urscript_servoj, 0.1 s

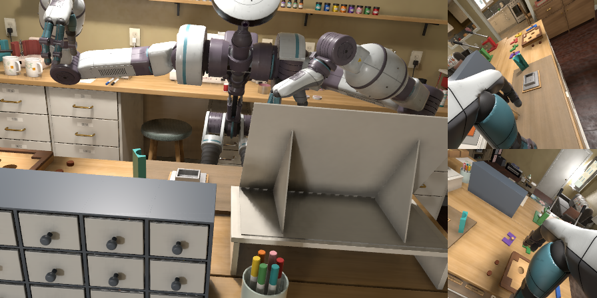R joints 31 77 56 123 89 -106 23, 478 -532 327, 0 0 -100, 100 0 0, 119, tips 21 -13 152, 30 130 154, 6 130 155. L joints 111 60 -53 128 99 -76 -1, 571 134 196, 2 0 -100, -36 93 -1, 49, tips 21 -10 154, 21 -104 155, 9 -55 93. Torso joints 279. Base. Camera 1611 -32 554, -92 0 -40, -3 100 8
servoj([0.5430, 1.3458, 0.9784, 2.1422, 1.5544, -1.8517, 0.3988]) # right
rq_move(0) # right
set_thumb([0.021, -0.013, 0.152]) # right
set_index([0.030, 0.130, 0.154]) # right
set_middle([0.006, 0.130, 0.155]) # right
servoj([1.9433, 1.0445, -0.9315, 2.2406, 1.7258, -1.3196, -0.0197]) # left
rq_move(150) # left
set_thumb([0.021, -0.010, 0.154]) # left
set_index([0.021, -0.104, 0.155]) # left
set_middle([0.009, -0.055, 0.093]) # left
set_torso([0.279])
set_base([0.000, 0.000, 0.0000])

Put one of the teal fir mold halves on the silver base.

servoj([0.5417, 1.3473, 0.9768, 2.1414, 1.5531, -1.8516, 0.3979]) # right
servoj([1.8514, 1.1102, -0.8770, 2.1627, 1.9116, -1.3706, -0.4140]) # left
rq_move(151) # left
set_thumb([0.021, -0.011, 0.154]) # left
set_middle([0.009, -0.054, 0.093]) # left
set_base([0.000, 0.000, -0.0001])
